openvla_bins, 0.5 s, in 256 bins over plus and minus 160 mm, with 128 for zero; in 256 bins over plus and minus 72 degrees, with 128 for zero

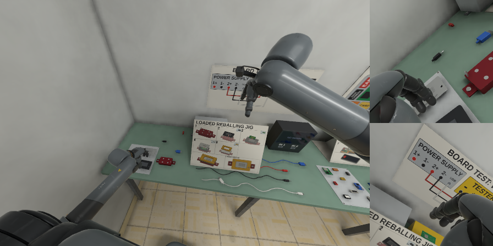R 241 -72 488, 0 75 66, 29 -63 72, 96, tips 17 -13 122, 29 106 123, 6 107 125, -18 107 121. L -260 232 770, 0 73 68, -20 67 -72, 64, tips 17 -6 124, 27 -87 125, 6 -87 124, -13 -40 67. Base. Camera 742, 0 -75 -66

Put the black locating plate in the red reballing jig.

128 128 128 128 128 128 255 128 128 128 128 128 128 128 128 128 128 128 128 128 135 134 128 128 128 170 128 128 128 128 128 128 128 128 128 128 128 128 128 128 128
